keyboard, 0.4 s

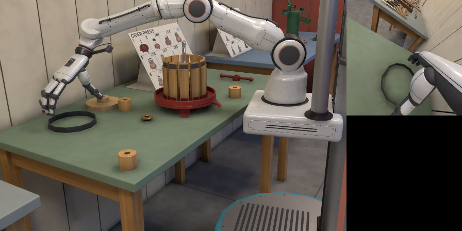R -377 477 1433, 5 100 -1, -69 3 -72, 136, tips 21 -42 160, 30 174 159, 6 175 160, -18 175 154, -41 169 128. Base. Camera 1302, -1 34 94, 100 3 0

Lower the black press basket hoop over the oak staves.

> a10 f29 s8 e1 j1
